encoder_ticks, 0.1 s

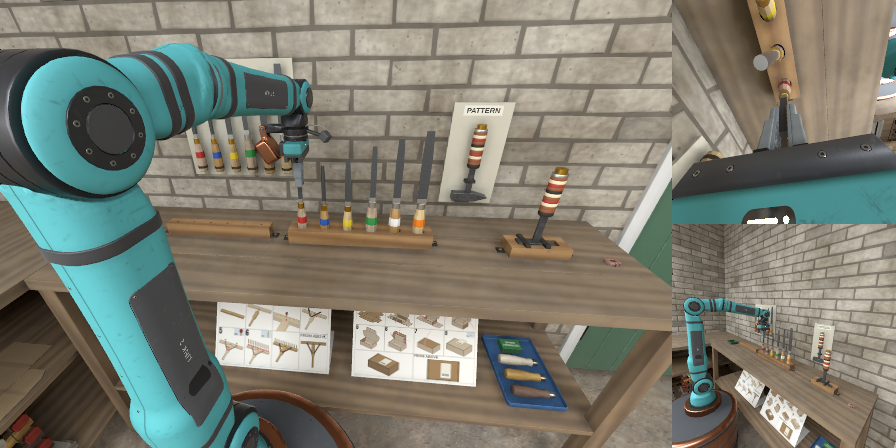R joints 33 -7 105 0 81 -99, 503 -286 192, 0 0 -100, -92 40 0, 10. Camera -296 -140 507, 83 -26 -49, -31 -95 -1
2421,1972,3248,2048,2972,920,10

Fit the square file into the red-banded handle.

2422,1971,3240,2048,2980,919,0
